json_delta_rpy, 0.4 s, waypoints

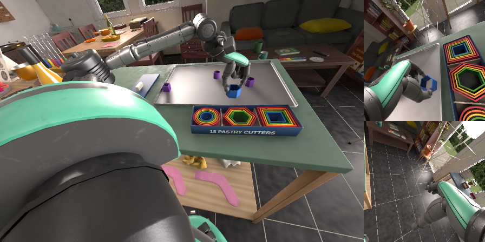R 462 -259 366, -1 0 -100, 100 0 -1, 96, tips 15 -12 123, 21 106 124, 4 106 125, -13 107 122, -28 104 102. L 479 342 81, -1 -2 -100, -95 32 1, 24, tips 15 -19 124, 15 -73 125, 6 -44 68, -9 -40 60, -20 -39 55. Base. Head 57 40. Camera 118 71 354, 30 64 -70, 83 -54 -14

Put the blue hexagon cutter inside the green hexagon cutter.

{"right": {"position": {"x": 0.1, "y": 0.0, "z": -0.1}}, "left": {"position": {"x": -21.1, "y": -27.7, "z": 12.0}, "rotation": {"roll": 0.0, "pitch": -0.4, "yaw": -16.6}, "grip": 0.10, "thumb": {"thumb_x": 0.7, "thumb_y": -8.6, "thumb_z": -1.1}, "index": {"index_x": 0.8, "index_y": 8.7, "index_z": -1.3}, "middle": {"middle_x": 0.0, "middle_y": 0.0, "middle_z": -2.6}, "ring": {"ring_x": 0.0, "ring_y": -0.5, "ring_z": -2.7}, "little": {"little_x": -0.1, "little_y": -1.0, "little_z": -2.3}}, "base": {"forward": 0.0, "left": 0.1, "turn_left": 0.0}, "head": {"pan": -0.1, "tilt": -0.1}}
